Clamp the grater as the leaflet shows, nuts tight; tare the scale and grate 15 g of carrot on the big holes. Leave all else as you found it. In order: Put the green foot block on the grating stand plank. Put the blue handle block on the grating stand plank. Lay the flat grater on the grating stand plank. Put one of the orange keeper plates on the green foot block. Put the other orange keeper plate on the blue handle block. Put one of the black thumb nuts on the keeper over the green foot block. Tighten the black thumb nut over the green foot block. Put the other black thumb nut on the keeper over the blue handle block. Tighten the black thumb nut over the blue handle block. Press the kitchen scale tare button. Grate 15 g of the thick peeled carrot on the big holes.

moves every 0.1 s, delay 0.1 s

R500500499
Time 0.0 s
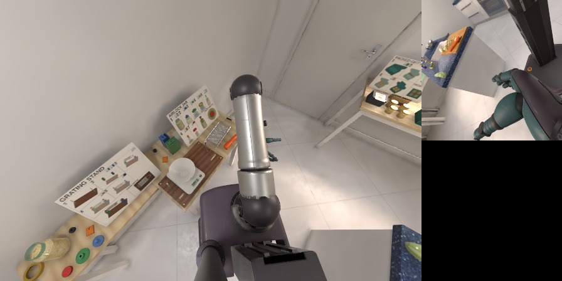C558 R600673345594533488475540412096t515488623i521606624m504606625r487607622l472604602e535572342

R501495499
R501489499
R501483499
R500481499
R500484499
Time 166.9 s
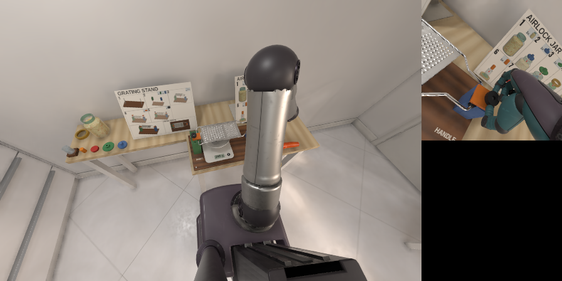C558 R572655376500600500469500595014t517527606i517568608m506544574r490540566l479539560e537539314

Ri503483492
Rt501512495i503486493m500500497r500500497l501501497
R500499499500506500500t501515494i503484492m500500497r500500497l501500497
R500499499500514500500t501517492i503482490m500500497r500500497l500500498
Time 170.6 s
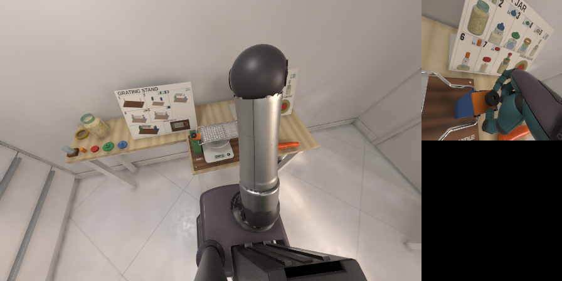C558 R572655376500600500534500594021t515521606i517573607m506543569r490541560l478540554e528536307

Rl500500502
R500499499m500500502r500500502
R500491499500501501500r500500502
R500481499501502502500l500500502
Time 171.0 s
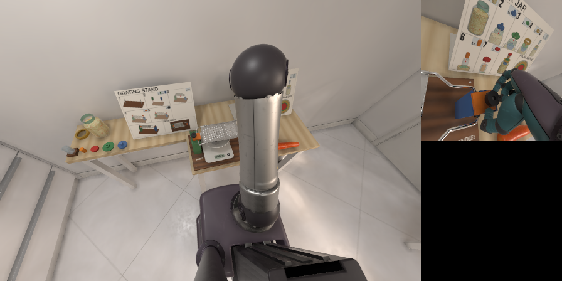C558 R572655376500600500534500594021t517521606i517572608m506543574r490541565l478540558e528535307

R502474499501507507500r500499501
R503473498501511512500t499497500i499503500
R503476497501515516500t498490508i498513511
R503478496501517518500t499484515i498524517
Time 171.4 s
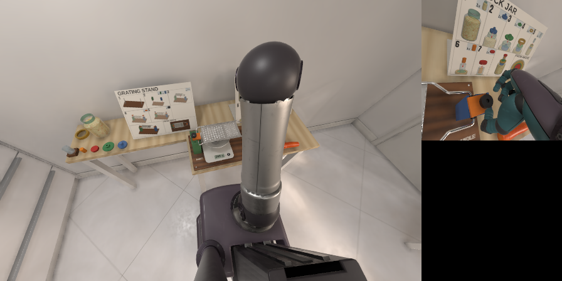C558 R572647376490599502542503590028t516518609i516577612m506543574r490540566l478539559e530532301

R501480494501519519500t500481516
R500481492500519519500
R498482490500519520500t501492503i501501501
R496484488500519519500t499497501e493497490
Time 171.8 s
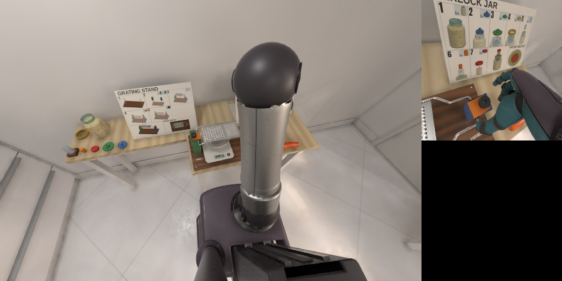C558 R572642374474596505556511582056t516499624i515597625m506543574r490540566l478540559e528531299

R495487486499519519500t499498500
R493490483499519519500
R492494482498520519500
R491496481498520519500
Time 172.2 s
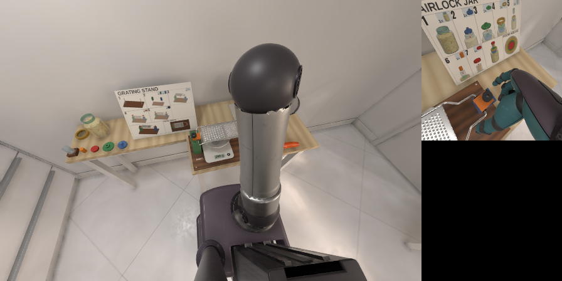C558 R569638371456589512568524569058t515497625i515597625m506543574r490540566l478540559e526530295

R491498481498520518500
R491500480497519518500
R490502480497519518500
R490503480496519518500
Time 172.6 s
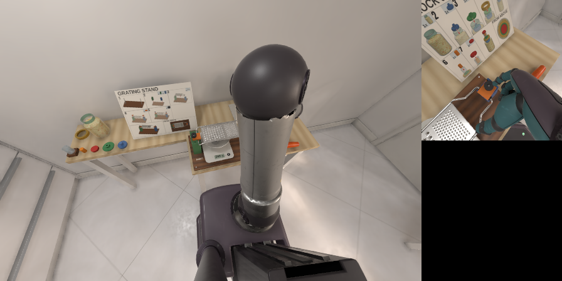C558 R565637365442578522575542551058t515497625i515597625m506543574r490540566l478540559e527529291

R490504480496520518500
R490505480496520518500
R490506481496520518500
R489507481495520518500e498500496
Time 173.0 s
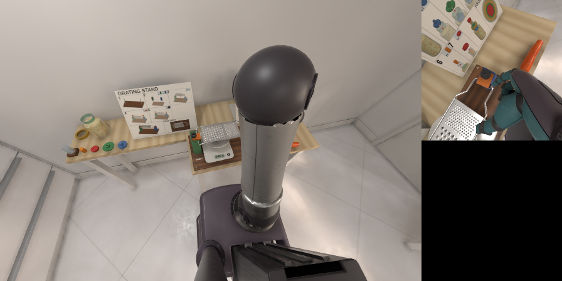C558 R562638360435569531575556535058t515497625i515597625m506543574r490540566l478540559e527528289

R490507481494520517500e497500497
R490507481494520517500e497500497
R489507481494519517500e499499498
R489507481494519517500
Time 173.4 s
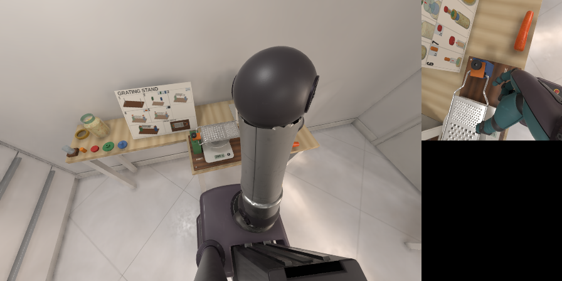C558 R559639355431559542569571515058t515497625i515597625m506543574r490540566l478540559e527528287

R489508481493519517500
R490508482493520516500
R492507486494515512500
R495504491
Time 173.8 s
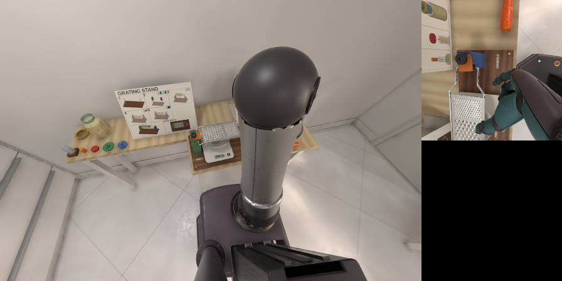C558 R555642350431550552557582497058t515497625i515597625m506543574r490540566l478540559e527528287

R498502495498504504500
hold
hold
R500499500500500500500
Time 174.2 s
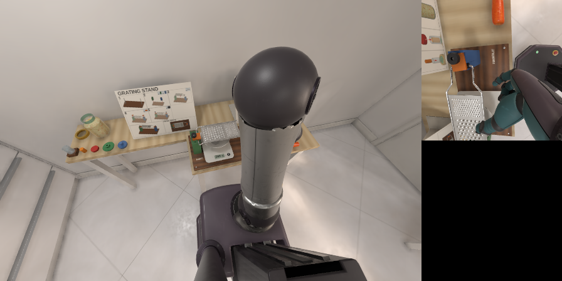C558 R554642348432548555552585492058t515497625i515597625m506543574r490540566l478540559e527528287

hold
R501499500
hold
R501500499
R499501497499502502500
